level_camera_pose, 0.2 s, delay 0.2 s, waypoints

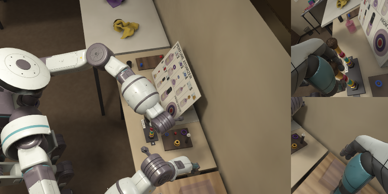R 158 1112 412, 0 100 0, 91 0 41, 119, tips 21 -14 152, 30 130 154, 6 130 155. L 73 1274 735, 0 100 0, 46 0 -89, 23, tips 22 -35 153, 33 -80 154, 9 -79 154. Camera 1409, 2 81 59, 100 -3 0
R540778353500600500591500541119t500500500i500500500m500500500 L518818434500600500546500411023t500500500i500500500m500500500

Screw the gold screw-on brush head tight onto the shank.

L518818434500600500567500426013t500496500i500506500m500508500
